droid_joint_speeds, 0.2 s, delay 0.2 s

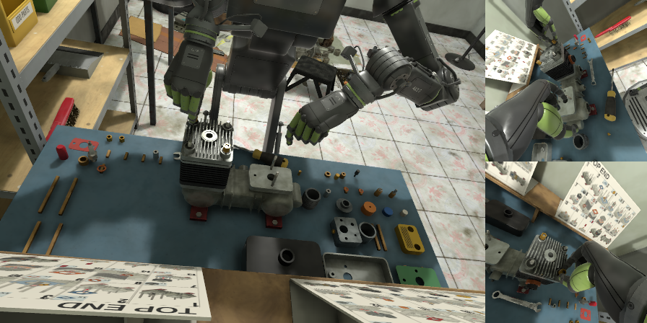R joints 82 55 -89 139 45 -93 95, 394 -182 227, 0 1 -100, 98 -19 0, 1, tips 15 36 124, 16 58 125, 7 45 62, -10 42 56, -22 42 51. L joints 40 40 -46 124 67 -77 -8, 371 73 181, -1 0 -100, -31 95 0, 39, tips 15 -10 124, 15 -84 125, 7 -43 74, -10 -40 66, -21 -39 60. Torso joints 457. Base. Camera 892 -154 662, -66 13 -74, -1 98 18

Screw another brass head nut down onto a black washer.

[0.00, 0.00, 0.00, -0.01, 0.00, 0.00, 0.00, 1.00, -0.003, -0.021, 0.013, -0.004, 0.020, 0.013, 0.000, 0.000, 0.000, 0.000, 0.000, 0.000, 0.000, 0.000, 0.000, 0.00, 0.00, 0.00, 0.00, 0.00, 0.00, 0.00, 0.59, 0.000, 0.000, 0.000, 0.000, 0.000, 0.000, 0.000, 0.000, 0.000, 0.000, 0.000, 0.000, 0.000, 0.000, 0.000, 0.000, 0.000, 0.000, 0.00]
